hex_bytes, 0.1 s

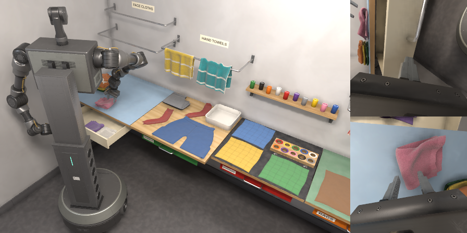R -496 1269 1920, -26 95 19, -89 -31 33, 45. L -791 1403 1685, 56 50 66, -30 86 -41, 0. Base. Camera 2112, 2 60 80, 100 -3 0

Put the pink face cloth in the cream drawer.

8017E6874800800800977800800800800800800FC8800800800
